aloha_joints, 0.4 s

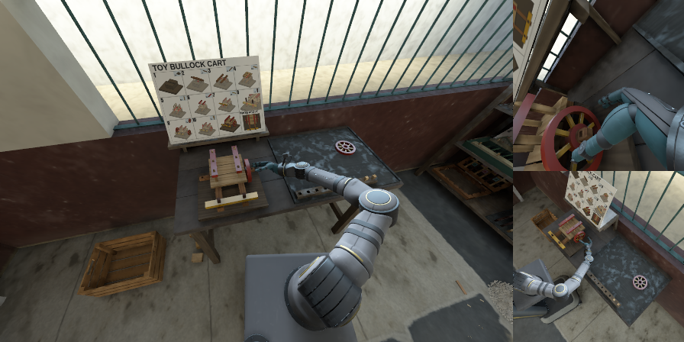R joints 54 84 65 92 11 29 9, 559 144 840, -15 99 -2, 85 12 -52, 81, tips 13 -10 103, 18 88 104, 4 89 106. Torso joints 479. Base. Camera 17 156 1447, 65 -2 -76, -3 -100 0
[0.935, 1.462, 1.139, 1.597, 0.197, 0.502, 0.150, 1.00, 0.013, -0.010, 0.103, 0.018, 0.088, 0.104, 0.004, 0.089, 0.106, 0.479, 0.000, 0.000, 0.000]

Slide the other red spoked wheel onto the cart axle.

[0.983, 1.292, 1.219, 1.650, 0.215, 0.545, 0.295, 1.00, 0.012, -0.011, 0.103, 0.018, 0.089, 0.104, 0.004, 0.089, 0.105, 0.479, 0.000, 0.000, 0.000]
